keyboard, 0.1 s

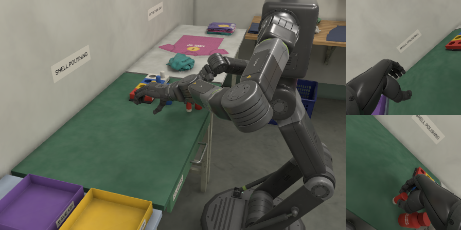R 66 707 1357, -7 100 1, -98 -8 19, 18, tips 15 30 124, 21 62 125, 4 65 125, -12 58 122, -27 60 109. L -95 571 1068, -42 87 26, 74 49 -46, 51, tips 15 -14 124, 21 -80 126, 4 -79 126, -12 -80 121, -28 -82 109. Base. Camera 1553, -1 50 87, 100 1 0

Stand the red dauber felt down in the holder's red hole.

R> a6 r9 w1 x15 L> x1
